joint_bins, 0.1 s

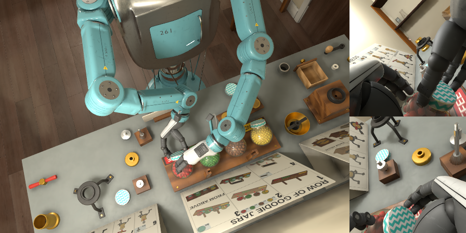R joints 95 17 -124 105 49 -91 -113, 517 -165 923, 88 -2 -47, -32 -76 -57, 62, tips 15 8 124, 21 85 126, 4 85 125. L joints 74 -3 -81 43 117 -36 -61, 566 -150 934, 8 -37 -92, -20 90 -38, 47, tips 15 -17 124, 21 -78 126, 4 -79 126. Torso joints 339. Base. Camera 716 -198 1853, -34 8 -94, 37 93 -6

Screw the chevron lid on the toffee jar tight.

128 128 128 128 128 128 128 135 128 129 128 128 127 128 128 127 128 128 128 128 128 128 128 128 114 128 128 128 128 128 128 128 128 128 128 128 128 128
